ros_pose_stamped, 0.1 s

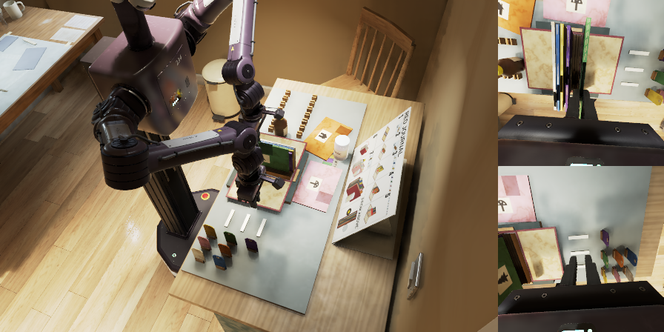R 449 -201 198, 0 0 -100, 0 -100 0, 14. L 375 8 223, -1 0 -100, -1 -100 0, 5. Base. Camera 758 -754 1185, -30 54 -79, 93 36 -10
right_pose: {position: {x: 0.4488, y: -0.2007, z: 0.1982}, orientation: {x: -1.000, y: 0.000, z: 0.000, w: 0.002}}
right_gripper: {position: 0.0138}
left_pose: {position: {x: 0.3746, y: 0.0079, z: 0.2226}, orientation: {x: -1.000, y: 0.004, z: 0.003, w: 0.001}}
left_gripper: {position: 0.0048}
base: {forward: 0.0000, left: 0.0000, turn_left: 0.000}

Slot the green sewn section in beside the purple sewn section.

right_pose: {position: {x: 0.4483, y: -0.2007, z: 0.1980}, orientation: {x: -1.000, y: 0.000, z: 0.000, w: 0.002}}
left_pose: {position: {x: 0.3749, y: 0.0239, z: 0.2010}, orientation: {x: -1.000, y: 0.001, z: 0.000, w: -0.001}}
left_gripper: {position: 0.0000}
base: {forward: 0.0001, left: 0.0001, turn_left: 0.000}
